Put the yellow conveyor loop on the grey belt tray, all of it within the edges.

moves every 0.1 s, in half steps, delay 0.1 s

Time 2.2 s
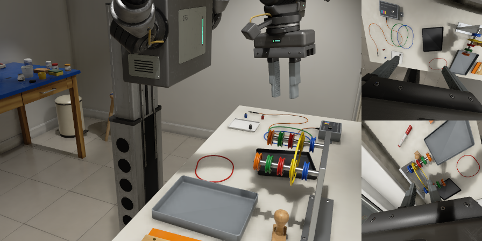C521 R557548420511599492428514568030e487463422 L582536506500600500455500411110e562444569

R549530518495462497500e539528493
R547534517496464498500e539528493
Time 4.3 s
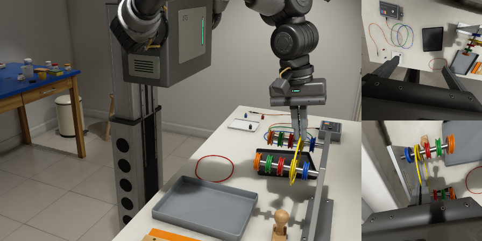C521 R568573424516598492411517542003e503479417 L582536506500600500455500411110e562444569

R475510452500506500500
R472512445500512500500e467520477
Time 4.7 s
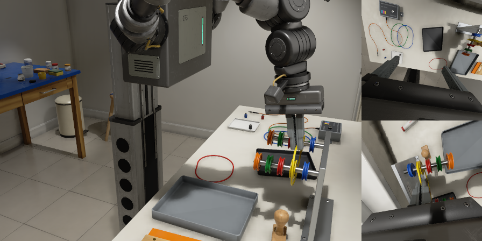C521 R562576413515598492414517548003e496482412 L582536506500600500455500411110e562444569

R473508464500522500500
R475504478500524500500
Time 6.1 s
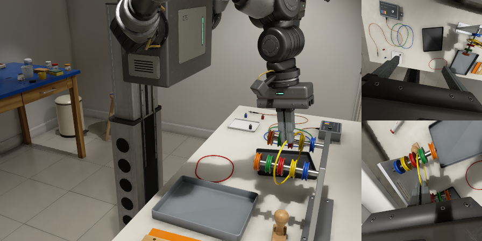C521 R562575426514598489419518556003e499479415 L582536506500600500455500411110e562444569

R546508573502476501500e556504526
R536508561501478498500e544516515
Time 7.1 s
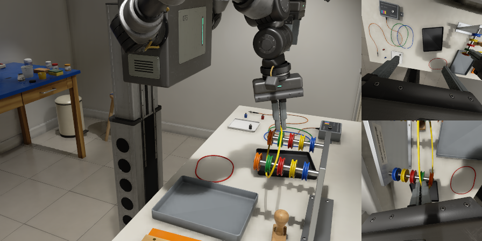C521 R562577448518598498402518510003e506481418 L582536506500600500455500411110e562444569

R453498508502472501500
R454492494500480500500
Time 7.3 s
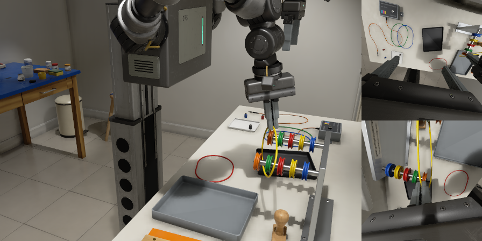C521 R557577449517598501402517496003e501481415 L582536506500600500455500411110e562444569

R457484478500486500500e443504476
R463478463500490500500
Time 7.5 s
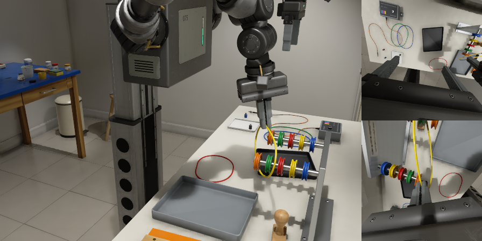C521 R552575447518598502402518491003e495481413 L582536506500600500455500411110e562444569

R473472446500494500500
R481466436499496502500
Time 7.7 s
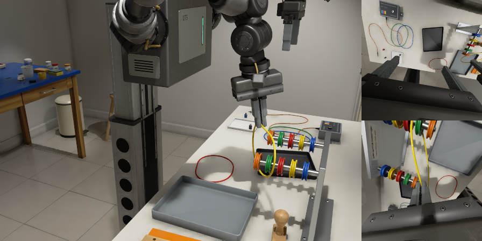C521 R549572442518598502402518488003e488481411 L582536506500600500455500411110e562444569

R487464428
R488466427500504500500
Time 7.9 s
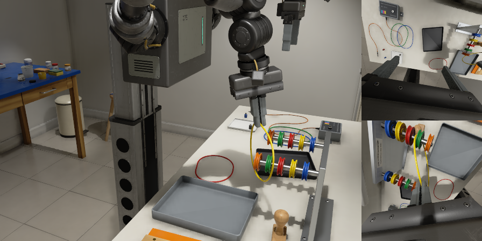C521 R548569435517598502402518487003e482481410 L582536506500600500455500411110e562444569

R484474434500510500500
R479480444500516500500e460512491
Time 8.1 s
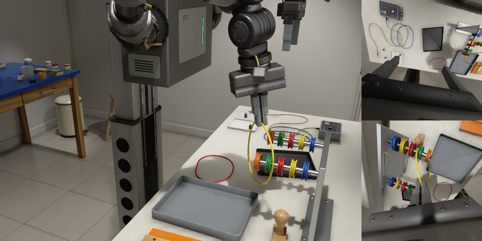C521 R546566428518598502402518490003e477481409 L582536506500600500455500411110e562444569

R467488463499524502500
R458494481499532502500
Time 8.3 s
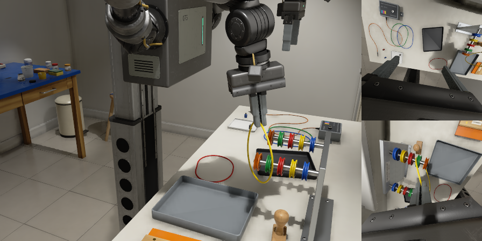C521 R544565424518598501402518495003e475482408 L582536506500600500455500411110e562444569

R453498496498536499500
R451500504500538500500e460500500
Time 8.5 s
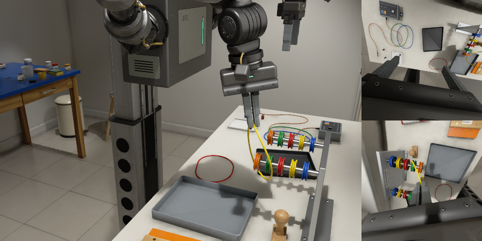C521 R538564423518598498402518510003e468484407 L582536506500600500455500411110e562444569

R458500508500534500500e470490505
R470498507499526502500e483486507
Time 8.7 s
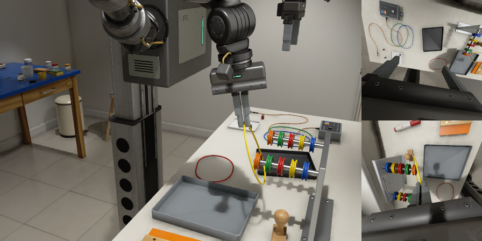C521 R534564423518598496404518523003e465483408 L582536506500600500455500411110e562444569

R484500505499516502500
hold
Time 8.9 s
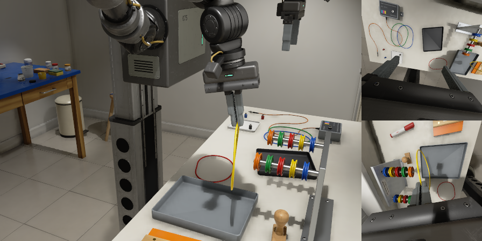C521 R532564424517598495406518528003e464482408 L582536506500600500455500411110e562444569

hold
hold
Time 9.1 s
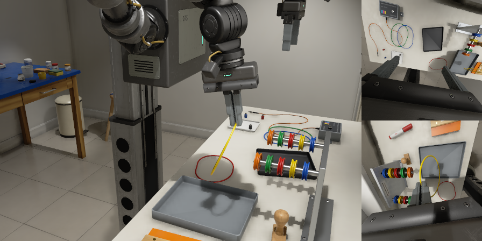C521 R532564424516598494406517529003e464482408 L582536506500600500455500411110e562444570

hold
hold
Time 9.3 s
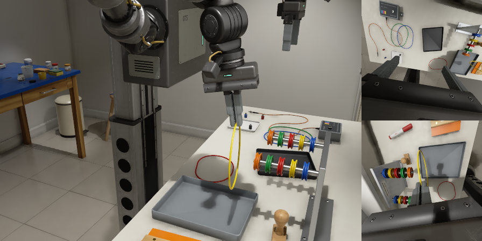C521 R532564424516598494406517529003e464482408 L582536506500600500455500411110e562444570

hold
hold
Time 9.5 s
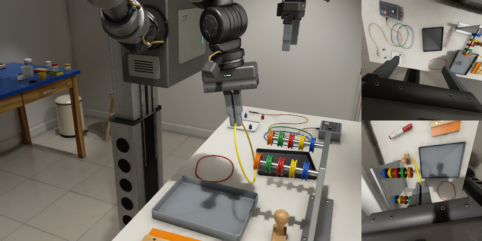C521 R532564424516598494406517529003e464482408 L582536506500600500455500411110e562444569

hold
hold
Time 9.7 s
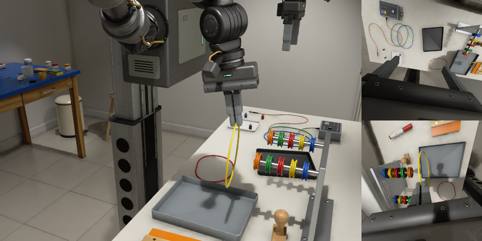C521 R532564424516598494406517529003e464482408 L582536506500600500455500411110e562444569

hold
hold
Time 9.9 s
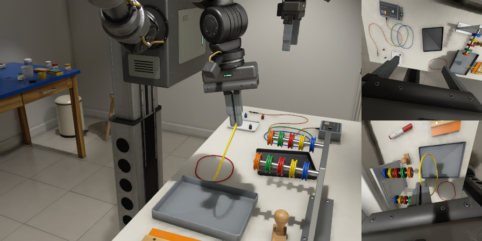C521 R532564424516598494406517529003e464482408 L582536506500600500455500411110e562444569

hold
hold
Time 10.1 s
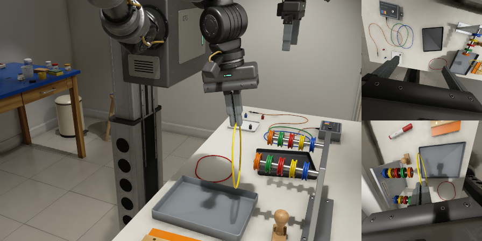C521 R532564424516598494406517529003e464482408 L582536506500600500455500411110e562444569

hold
hold
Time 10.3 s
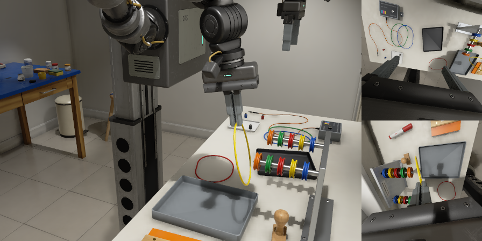C521 R532564424516598494406517529003e464482408 L582536506500600500455500411110e562444569

hold
hold
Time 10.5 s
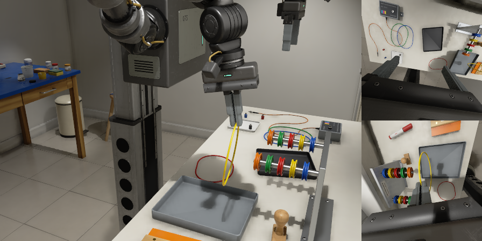C521 R532564424516598494406517529003e464482408 L582536506500600500455500411110e562444569

hold
hold
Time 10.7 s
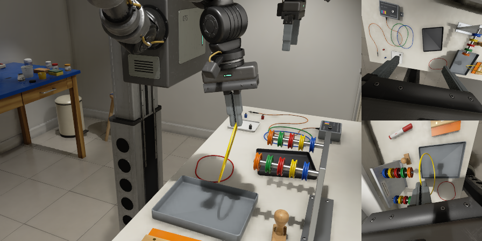C521 R532564424516598494406517529003e464482408 L582536506500600500455500411110e562444569

hold
hold
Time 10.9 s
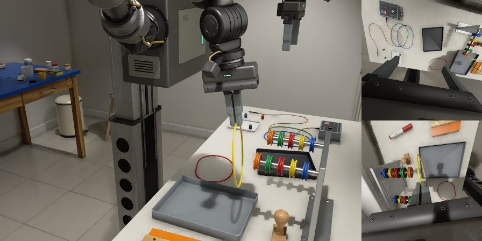C521 R532564424516598494406517529003e464482408 L582536506500600500455500411110e562444569

hold
hold
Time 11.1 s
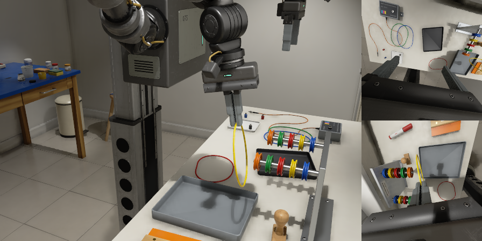C521 R532564424516598494406517529003e464482408 L582536506500600500455500411110e562444569

hold
hold
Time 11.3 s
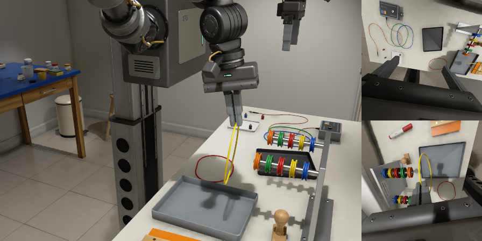C521 R532564424516598494406517529003e464482408 L582536506500600500455500411110e562444569

hold
hold
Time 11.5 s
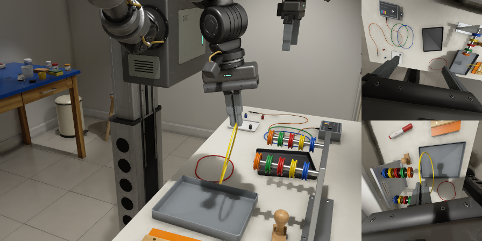C521 R532564424516598494406517529003e464482408 L582536506500600500455500411110e562444569

hold
hold
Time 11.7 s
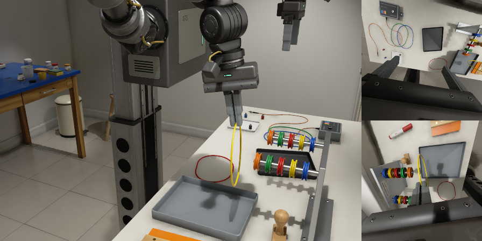C521 R532564424516598494406517529003e464482408 L582536506500600500455500411110e562444569

hold
hold
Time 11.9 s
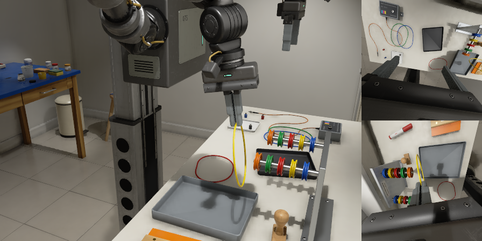C521 R532564424516598494406517529003e464482408 L582536506500600500455500411110e562444569

hold
hold
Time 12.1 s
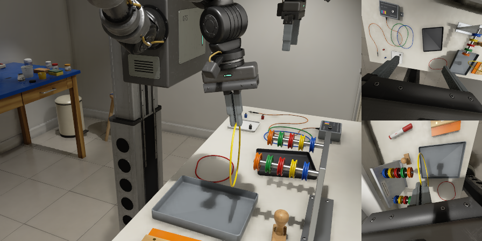C521 R532564424516598494406517529003e464482408 L582536506500600500455500411110e562444569

R496512500505504512500
R491524500511510523500
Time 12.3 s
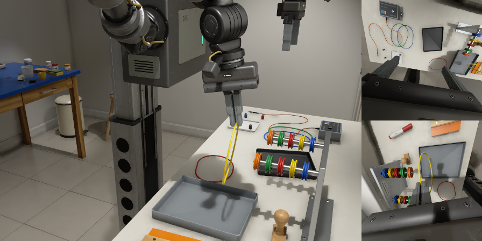C521 R531565424514599496406515530003e465482408 L582536506500600500455500411110e562444569

R491536500513514531500
R492544498512514533500e574482513
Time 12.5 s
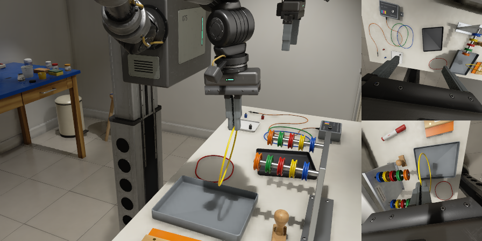C521 R530569424503600500406503535003e471481409 L582536506500600500455500411110e562444569

R490554497512514533500e580490514
R490560497511512530500e577508508
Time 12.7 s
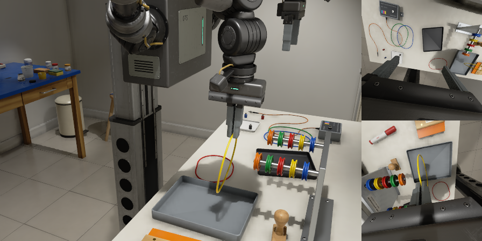C521 R529574424491600504409490539003e480479410 L582536506500600500455500411110e562444569

R490566502507508522500e558532496
R489564504504504511500e534536490
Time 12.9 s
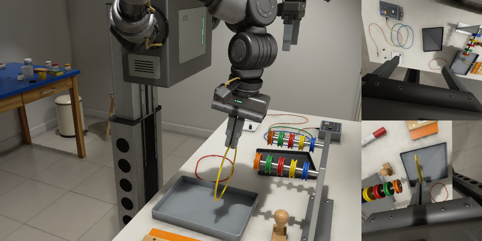C521 R529581424483598508411481542003e487482410 L582536506500600500455500411110e562444569

R480550508
R471532512
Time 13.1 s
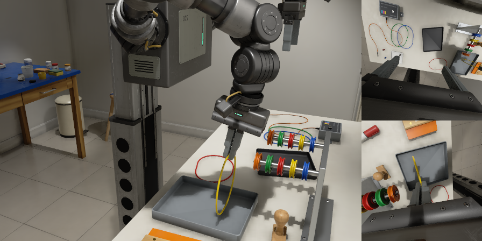C521 R527586424481598509412479542003e488485409 L582536505500600500455500411110e562444569

R464518518
R461508520
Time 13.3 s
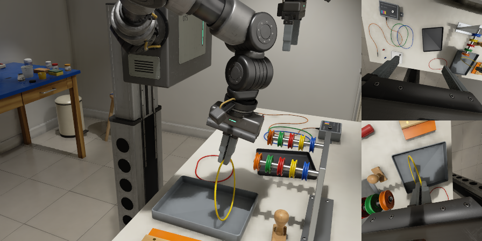C521 R524588425481598509412479542003e487486408 L582536505500600500455500411110e562444569

R458504521
R458502521502500501500
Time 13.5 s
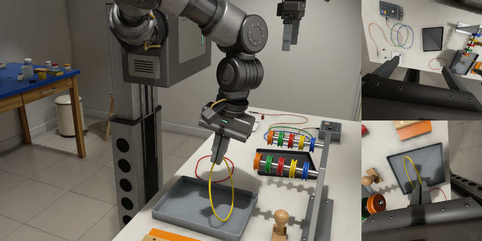C521 R519589428482598508412480543003e482487407 L582536506500600500455500411110e562444569

R452504523
R448508523
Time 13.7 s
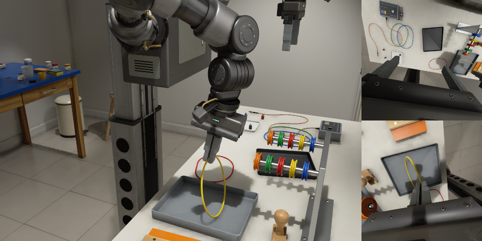C521 R516589430482598509412479542003e481487407 L582536506500600500455500411110e562444569

R441520528
R437534531
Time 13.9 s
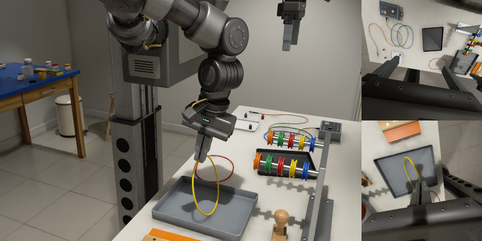C521 R509591433482598509412479542003e475489405 L582536506500600500455500411110e562444569

R437550531e472546484
R443562527e484550483
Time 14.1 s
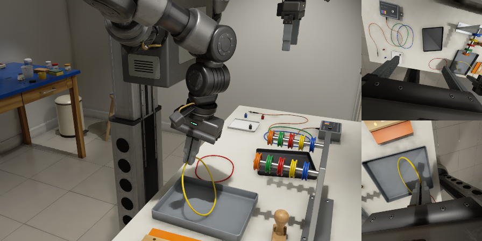C521 R502596436481598509412479542003e472493404 L582536506500600500455500411110e562444570

R456566520e507536490
R471564512e529516497
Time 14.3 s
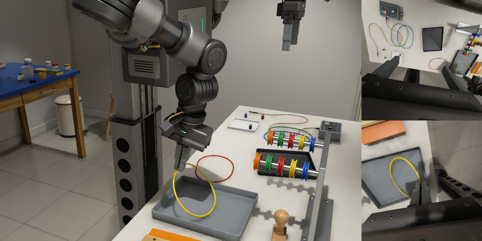C521 R497603438481598509412479542003e472498402 L582536506500600500455500411110e562444569

R494558504e542512501
R510552498e543516499
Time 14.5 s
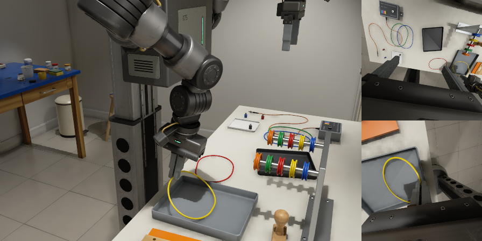C521 R496609439481598509412479542003e477499403 L582536506500600500455500411110e562444569

R514548494e544520502
R515546492e546514503
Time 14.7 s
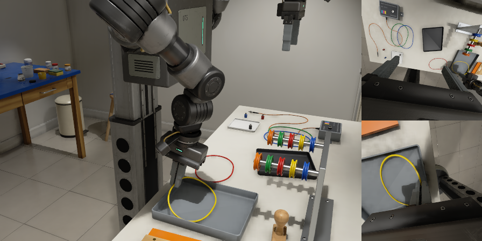C521 R498614438481598509412479542003e481501403 L582536506500600500455500411110e562444569

R510538494
R506526496
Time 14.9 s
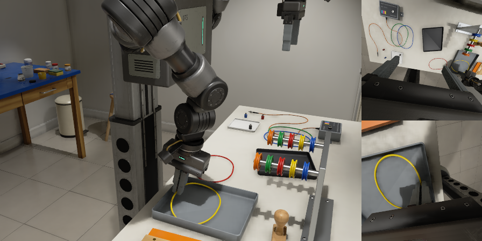C521 R499619437481598509412479542003e485502403 L582536506500600500455500411110e562444569

R504514500
hold
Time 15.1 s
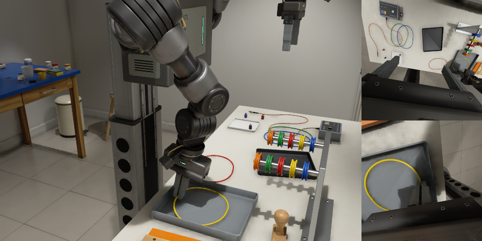C521 R499620437481598509412479542003e486503403 L582536506500600500455500411110e562444569

hold
hold
R500498500500500500516
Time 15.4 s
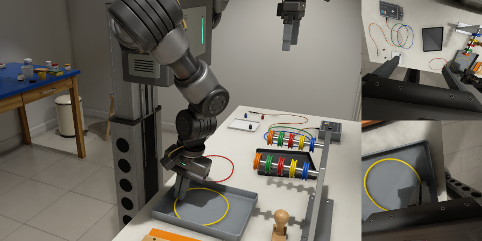C521 R499620437481598509412479542003e486504403 L582536506500600500455500411110e562444569

hold
hold
hold
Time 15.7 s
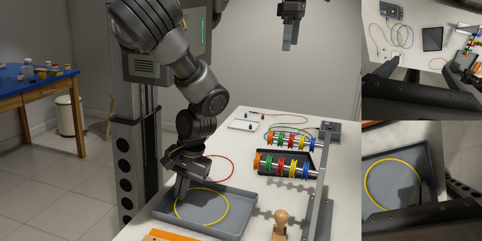C521 R499620437481598509412479542014e486504403 L582536506500600500455500411110e562444569

hold
hold
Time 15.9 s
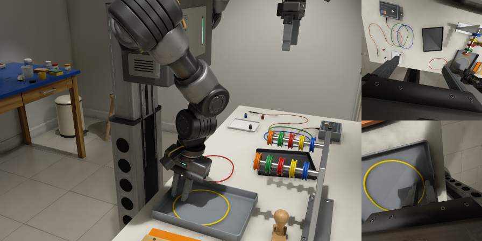C521 R499620437481598509412479542019e486504403 L582536506500600500455500411110e562444569

R500492500
R500476500
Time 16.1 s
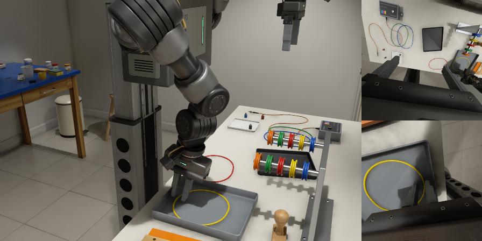C521 R499620437481598509412479542019e486503403 L582536506500600500455500411110e562444569

R499452502500500500503
R499430502
